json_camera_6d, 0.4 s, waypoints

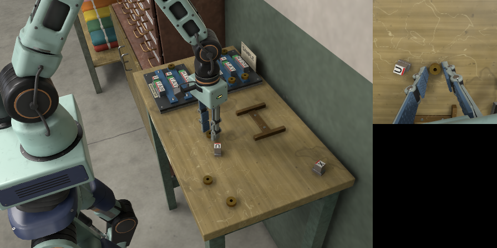R 70 16 1053, 8 73 68, -57 -53 63, 35. Base. Camera 1622, -9 -73 -68
{"arm": {"position": [0.070, 0.016, 1.053], "rotation": [-0.816, 0.441, -0.373, -0.572, -0.525, 0.630], "gripper": 0.035}, "base": [0.000, 0.000, 0.000]}

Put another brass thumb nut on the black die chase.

{"arm": {"position": [0.071, 0.020, 1.057], "rotation": [-0.816, 0.443, -0.372, -0.572, -0.525, 0.630], "gripper": 0.035}, "base": [0.000, 0.000, 0.000]}
